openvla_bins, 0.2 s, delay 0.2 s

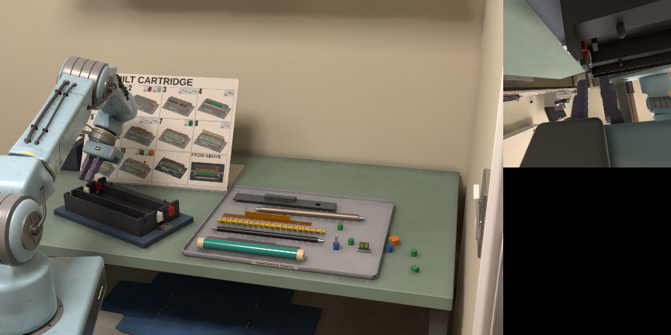R -415 19 1759, -39 89 -22, 80 21 -57, 17. Base. Camera 1529, -2 -93 -37

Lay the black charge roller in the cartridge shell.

165 132 112 133 160 114 71 128 128 128
